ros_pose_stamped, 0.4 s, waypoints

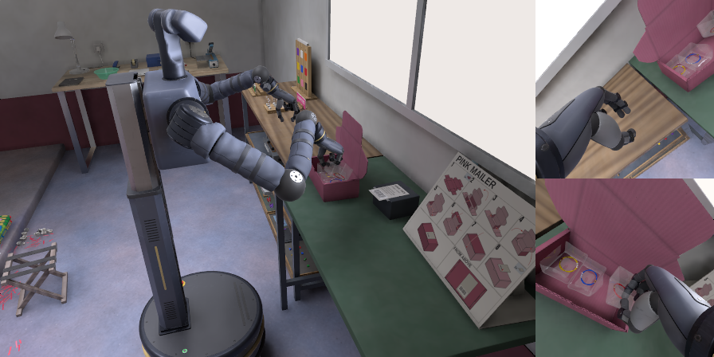R 558 -67 895, -5 1 -100, 100 -6 -5, 0, tips 17 38 107, 19 51 108, 7 45 62, -10 43 56, -22 42 51. L 496 290 972, 0 0 -100, -99 16 0, 29, tips 15 -24 124, 23 -69 125, 7 -69 125, -10 -40 66, -22 -39 59. Base. Camera 55 -1359 1601, 18 86 -47, 97 -23 -6
right_pose: {position: {x: 0.5581, y: -0.0670, z: 0.8948}, orientation: {x: -0.727, y: -0.686, z: 0.017, w: 0.019}}
right_gripper: {position: 0.0000}
right_thumb: {thumb_x: 0.0173, thumb_y: 0.0383, thumb_z: 0.1069}
right_index: {index_x: 0.0192, index_y: 0.0509, index_z: 0.1084}
right_middle: {middle_x: 0.0067, middle_y: 0.0450, middle_z: 0.0625}
right_ring: {ring_x: -0.0097, ring_y: 0.0431, ring_z: 0.0557}
right_little: {little_x: -0.0219, little_y: 0.0418, little_z: 0.0512}
left_pose: {position: {x: 0.4956, y: 0.2902, z: 0.9716}, orientation: {x: 0.647, y: -0.763, z: 0.000, w: 0.002}}
left_gripper: {position: 0.0292}
left_thumb: {thumb_x: 0.0154, thumb_y: -0.0245, thumb_z: 0.1238}
left_index: {index_x: 0.0233, index_y: -0.0687, index_z: 0.1250}
left_middle: {middle_x: 0.0066, middle_y: -0.0687, middle_z: 0.1251}
left_ring: {ring_x: -0.0103, ring_y: -0.0399, ring_z: 0.0661}
left_little: {little_x: -0.0218, little_y: -0.0388, little_z: 0.0594}
base: {forward: 0.0000, left: 0.0000, turn_left: 0.000}

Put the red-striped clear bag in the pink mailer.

right_pose: {position: {x: 0.5599, y: -0.0621, z: 0.8597}, orientation: {x: -0.729, y: -0.677, z: 0.096, w: 0.010}}
right_thumb: {thumb_x: 0.0183, thumb_y: 0.0466, thumb_z: 0.1033}
right_index: {index_x: 0.0210, index_y: 0.0431, index_z: 0.1037}
right_middle: {middle_x: 0.0067, middle_y: 0.0448, middle_z: 0.0631}
right_ring: {ring_x: -0.0098, ring_y: 0.0434, ring_z: 0.0555}
right_little: {little_x: -0.0213, little_y: 0.0415, little_z: 0.0515}
left_pose: {position: {x: 0.4956, y: 0.2898, z: 0.9717}, orientation: {x: 0.647, y: -0.763, z: 0.000, w: 0.002}}
left_thumb: {thumb_x: 0.0154, thumb_y: -0.0246, thumb_z: 0.1238}
left_index: {index_x: 0.0233, index_y: -0.0684, index_z: 0.1250}
left_middle: {middle_x: 0.0061, middle_y: -0.0686, middle_z: 0.1252}
left_ring: {ring_x: -0.0104, ring_y: -0.0398, ring_z: 0.0660}
left_little: {little_x: -0.0215, little_y: -0.0387, little_z: 0.0594}
